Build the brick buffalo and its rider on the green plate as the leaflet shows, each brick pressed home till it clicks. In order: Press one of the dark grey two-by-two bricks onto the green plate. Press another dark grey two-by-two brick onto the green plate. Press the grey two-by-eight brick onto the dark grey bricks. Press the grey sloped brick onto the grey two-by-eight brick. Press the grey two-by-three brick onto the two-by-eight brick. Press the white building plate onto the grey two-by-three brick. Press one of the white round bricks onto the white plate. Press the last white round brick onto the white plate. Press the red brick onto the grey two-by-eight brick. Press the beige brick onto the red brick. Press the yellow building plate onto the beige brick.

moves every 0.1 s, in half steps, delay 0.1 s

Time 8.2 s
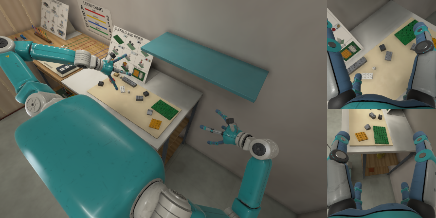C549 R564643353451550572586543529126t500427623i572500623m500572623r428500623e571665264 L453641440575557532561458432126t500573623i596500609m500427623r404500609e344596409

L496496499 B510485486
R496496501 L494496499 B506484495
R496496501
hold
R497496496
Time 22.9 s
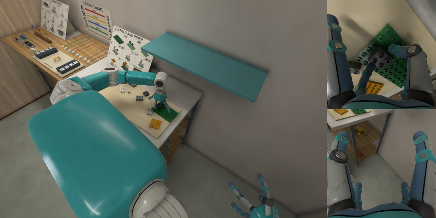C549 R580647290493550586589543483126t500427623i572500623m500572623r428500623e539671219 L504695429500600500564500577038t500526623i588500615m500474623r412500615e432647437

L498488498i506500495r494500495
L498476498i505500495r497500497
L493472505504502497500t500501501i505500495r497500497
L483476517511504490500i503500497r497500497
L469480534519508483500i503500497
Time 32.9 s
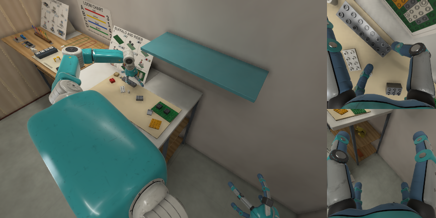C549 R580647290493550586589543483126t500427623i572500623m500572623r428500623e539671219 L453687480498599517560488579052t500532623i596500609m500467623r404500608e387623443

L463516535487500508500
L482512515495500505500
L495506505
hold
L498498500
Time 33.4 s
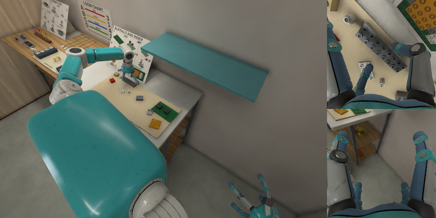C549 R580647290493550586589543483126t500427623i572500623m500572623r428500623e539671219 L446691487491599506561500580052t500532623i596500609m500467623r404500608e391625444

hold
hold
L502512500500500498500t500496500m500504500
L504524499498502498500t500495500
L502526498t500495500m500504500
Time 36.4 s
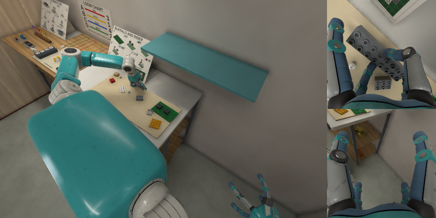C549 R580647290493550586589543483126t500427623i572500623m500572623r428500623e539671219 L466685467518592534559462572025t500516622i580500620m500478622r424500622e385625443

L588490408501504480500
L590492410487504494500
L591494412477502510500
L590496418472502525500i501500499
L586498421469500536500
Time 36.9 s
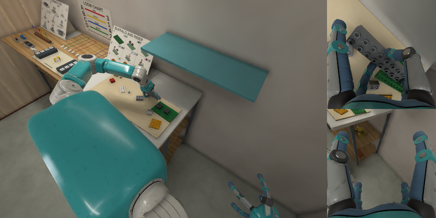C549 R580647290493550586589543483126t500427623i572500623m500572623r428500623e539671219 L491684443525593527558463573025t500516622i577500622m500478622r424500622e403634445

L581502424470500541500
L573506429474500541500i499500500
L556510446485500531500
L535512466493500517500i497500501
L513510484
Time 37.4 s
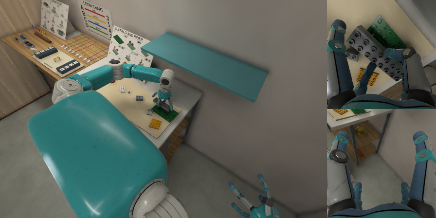C549 R580647290493550586589543482126t500427623i572500623m500572623r428500623e539671219 L509686425493600506564500577025t500516622i577500621m500478622r424500622e440636438

L503506495
L500502500
hold
hold
hold
hold
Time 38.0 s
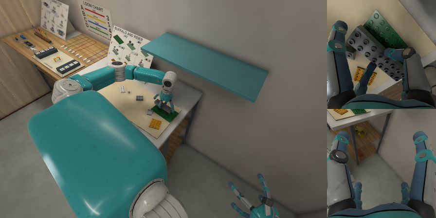C549 R580647290493550586589543483126t500427623i572500623m500572623r428500623e539671219 L510688424492600505564501577025t500516622i575500622m500478622r424500622e444636436

L498500498
L498504498498500500500
L498506500
L500506500
L500512498
L500518498
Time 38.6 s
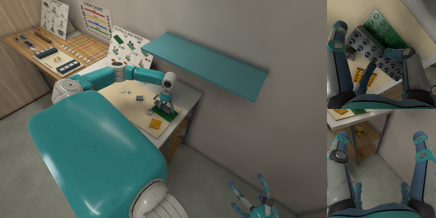C549 R580647290493550586589543483126t500427623i572500623m500572623r428500623e539671219 L510689424492600505564502577025t500516622i575500622m500478622r424500622e443637436

L500526498
L500532498500500502500t500477485
L498528498t500476484m500537475
hold
hold
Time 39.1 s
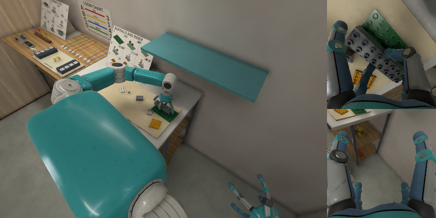C549 R580647290493550587589543483126t500427623i572500623m500572623r428500623e539671219 L510691424492600505564501577025t500516621i575500622m500478621r424500622e444638436

L498510498t500481489m500529484
L500500498500500500500t500493497m500511496
L500498498t500501500m500499500
L500496498t500502500m500499500
L498482498t500503500m500498500
L496466499500506498500t500503500m500497500
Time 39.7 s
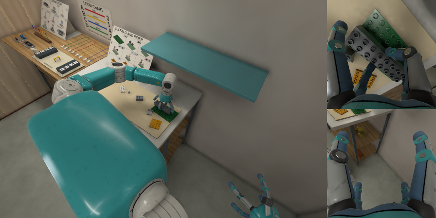C549 R580647290493550586589543483126t500427623i572500623m500572623r428500623e539671219 L510691424491599505564501577029t500519622i575500622m500476622r424500622e444638436

L487460496501520494500t500512500i510500495m500490500r490500495
L474468492500532490500t500512501i512500494m500492501r488500493
L468478489502542488500i516500490r488500493
L463488488504548487500i512500492r490500493
L463494488505550491500i509500493r490500493
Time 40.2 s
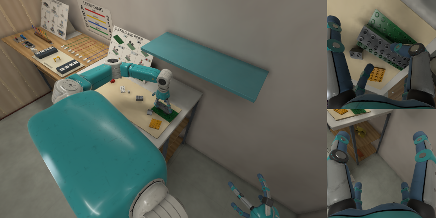C549 R580647290493550586589543483126t500427623i572500623m500572623r428500623e539671219 L506683422500600507579496561049t500531623i586500616m500468623r414500617e437634440

L463498488503552495500t500501500i506500495r492500494
L463502488500552500500
L463504488499550504500i503500497
L463510488497550509500r499500499
L466514489494550511500
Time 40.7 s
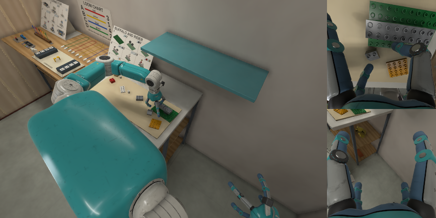C549 R580647290493550586589543483126t500427623i572500623m500572623r428500623e539671219 L496683419506600507598492518052t500532623i593500611m500468623r404500609e426633444

L470520489493546509500
L472524490493540507500r499500499
L481524493495526505500
L491518497498512502500
L498510498500504500500
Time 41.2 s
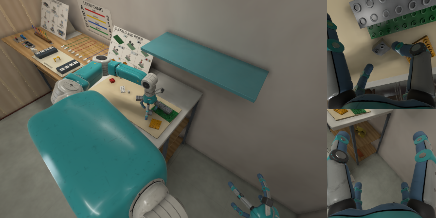C549 R580647290493550586589543483126t500427623i572500623m500572623r428500623e539671219 L488689417500600500598500480052t500532623i593500611m500468623r405500610e421634444

hold
hold
L500496500
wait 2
L500510502498502500500t500496500i503500497m500505500
L503520504496504501500
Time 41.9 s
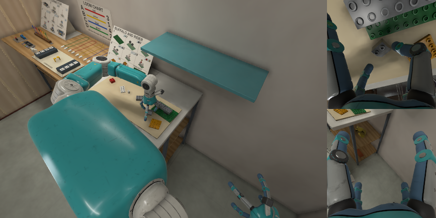C549 R580647290493550586589543483126t500427623i572500623m500572623r428500623e539671219 L488691417500600500598500478052t500532623i593500611m500468623r405500610e421635444

L503524504t500496500
L500520500t500496500m500505500
L498510498t500496500m500505500
Lt500496500
Lt500496500m500505500
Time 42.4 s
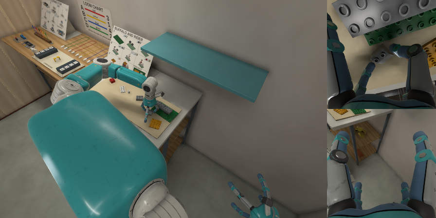C549 R580647290493550586589543483126t500427623i572500623m500572623r428500623e539671219 L489696417500600498597500476039t500526623i593500611m500474623r405500610e421638443

Lt500496500m500505500
Lt500496500
Lt500496500m500505500
L500490500t500499500m500502499
L500480500t500490495i502500498m500516492r501500500
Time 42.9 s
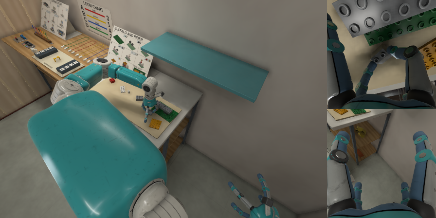C549 R580647290493550586589543483126t500427623i572500623m500572623r428500623e539671219 L489696417500600498597500476030t500522623i593500611m500479623r405500610e421638443

L500466500t500480489i499500500m500530481r503500502
L498460500t500473482i497500503m500537472r505500504
L498472498t500474484i496500503m500535474r505500504
Lt500474483i496500503m500535474r504500503
Lt500475484
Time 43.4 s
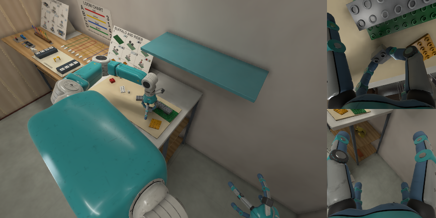C549 R580647290493550586589543483126t500427623i572500623m500572623r428500623e539671219 L489689417500600498597500476025t500520622i589500614m500481622r412500615e421634444

L500498500i496500503r502500501
L500494500i497500502
L502472500500506500500
L503450504500516498500
L505446507502532498500
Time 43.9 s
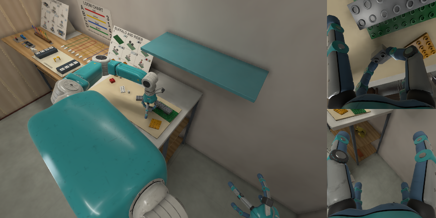C549 R580647290493550586589543483126t500427623i572500623m500572623r428500623e539671219 L489687417500600498597500475025t500520622i584500618m500481622r418500619e421633444

L508452509504544497500
L510466511503550495500
L510478511503552495500
L508486513504552497500
L510490512504552497500
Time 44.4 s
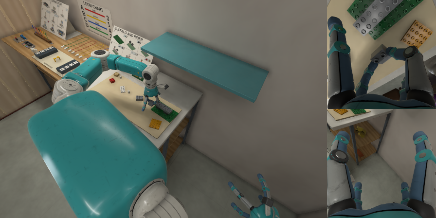C549 R580647290493550586589543483126t500427623i572500623m500572623r428500623e539671219 L491677420503600500580498439025t500520622i582500619m500481622r419500620e422626446

L510494511504552497500
L508496511504554497500
L510498512504554499500
L510500512504552499500
L510502511504552499500
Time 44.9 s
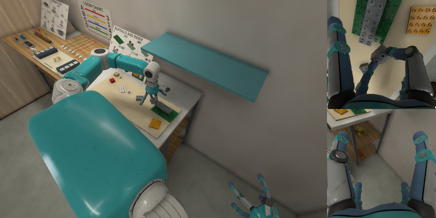C549 R580647290493550586589543483126t500427623i572500623m500572623r428500623e539671219 L494676423504600501541499409025t500520622i582500619m500481622r419500620e423625446

L510504512502552502500
L510504511502552502500
L510506511500552502500
L510508511501554504500
L510510512499554504500
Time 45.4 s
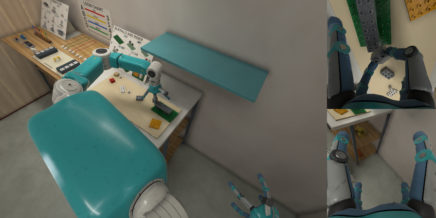C549 R580647290493550586589543483126t500427623i572500623m500572623r428500623e539671219 L497677427504600501494501400025t500520622i582500619m500481622r419500620e425624445

L510510512499552504500
L510510511498550502500
L510512511498548502500
L510514509498544502500
L505510507500530500500
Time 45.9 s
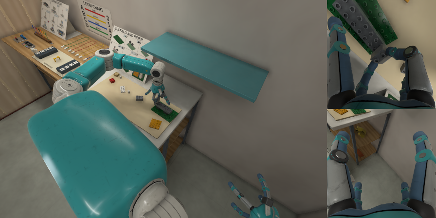C549 R580647290493550586589543483126t500427623i572500623m500572623r428500623e539671219 L500681430500600498448499414025t500520622i583500619m500481622r419500620e428625444

L501506504500516500500
hold
hold
L500498498
hold
hold
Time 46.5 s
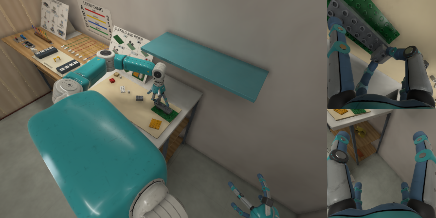C549 R580647290493550586589543483126t500427623i572500623m500572623r428500623e539671219 L500683431499600498436498423025t500520622i583500619m500481622r419500620e429626444

L502498498502502502500
L503498495505502503500
L501500496
L500504498
L498506500
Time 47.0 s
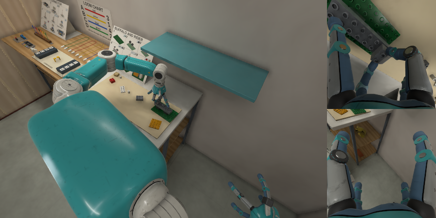C549 R580647290493550586589543483126t500427623i572500623m500572623r428500623e539671219 L501684430498600500435498424025t500520622i583500619m500481622r419500620e431626444

L498506500
L500510500
L500514500
L498518500
L498520500
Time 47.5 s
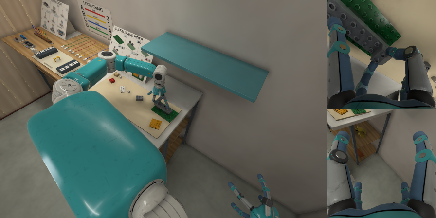C549 R580647290493550586589543483126t500427623i572500623m500572623r428500623e539671219 L501686430498600500435499424025t500519622i583500619m500481622r419500620e431627444

hold
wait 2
L500506500t500487494i501500499m500520490r498500499
L500498500500500500500t500499500i501500500m500501500r499500500
L500498500t500501500m500499500
L500496498t500502500i501500499m500498500
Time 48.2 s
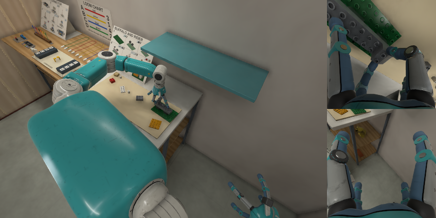C549 R580647290493550586589543483126t500427623i572500623m500572623r428500623e539671219 L501686430498600500436499424027t500521622i582500620m500481622r418500620e431627444

L500486498t500503500m500497500
L498474500502498500500t500508500i504500497m500491500r496500497
L487474504503492495500t500510501i509500494m500489501r491500494
L473480511507486491500t500507501i511500492
L457486519513476482500t500504501i510500493r491500493
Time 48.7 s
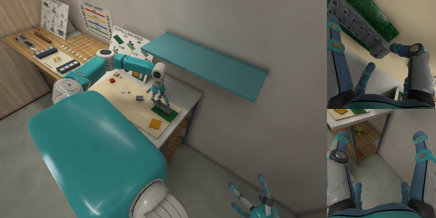C549 R580647290493550586589543483126t500427623i572500623m500572623r428500623e539671219 L499682431500600502439502421045t500530623i587500616m500471623r414500617e429625444

L445488523518468475500r494500495
L435490525516462475500
L432494528511458482500i503500497
L434500531500456498500
L438506531488458512500
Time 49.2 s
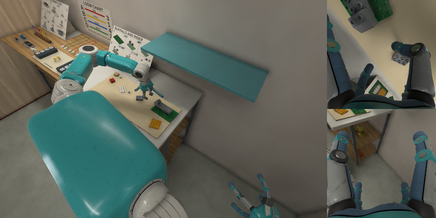C549 R580647290493550586589543483126t500427623i572500623m500572623r428500623e539671219 L484680438515597517470521407051t500532623i595500610m500468623r409500613e407622447

L444512530482462523500
L452518526480468528500r497500497
L461526521482472525500
L468534515486478523500
L478536512492486513500r496500497
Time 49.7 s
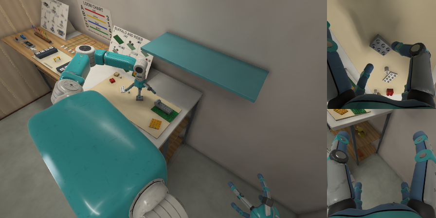C549 R580647290493550586589543483126t500427623i572500623m500572623r428500623e539671219 L470685445491600503498503400051t500532623i596500608m500468623r409500613e403622447

L488530504497494505500
L496514501
L500502500500500500500r497500497
Lr497500497
hold
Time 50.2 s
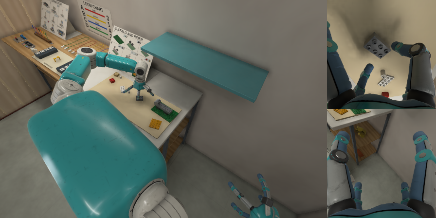C549 R580647290493550586589543483126t500427623i572500623m500572623r428500623e539671219 L468691446486599500503500400051t500532623i596500608m500468623r406500611e404625446

L500500500t500496500m500504500
L502512500500502502500t500495500m500505500
L504524499501504504500t500495500
L502524500t500495500m500505500
L500518500t500495500m500505500
L500510500t500495500m500505500
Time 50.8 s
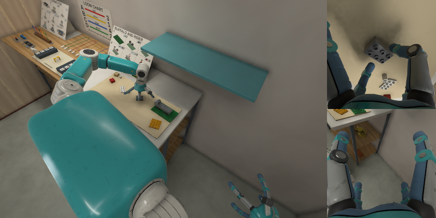C549 R580647290493550586589543483126t500427623i572500623m500572623r428500623e539671219 L469695446485599500501500400041t500527623i596500608m500473623r407500611e405627446

Lt500495500m500505500
Lt500495500m500505500
Lt500495500m500505500
Lt500499500m500501500
L498496498t500489494i498500502m500516492r498500498
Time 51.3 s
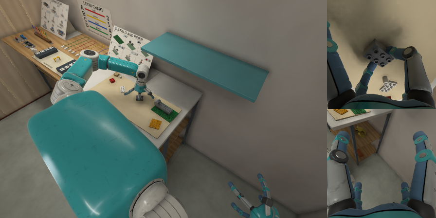C549 R580647290493550586589543483126t500427623i572500623m500572623r428500623e539671219 L469696446485599500501500400029t500520624i596500608m500478624r407500611e406628446

L498488500t500479487i496500504m500530481r501500501
L500478500t500473481i495500504m500538471r503500503
L500466500t500474483i495500504m500537473r505500504
L500462498i495500504m500537473r505500504
L498474498i495500504r505500503
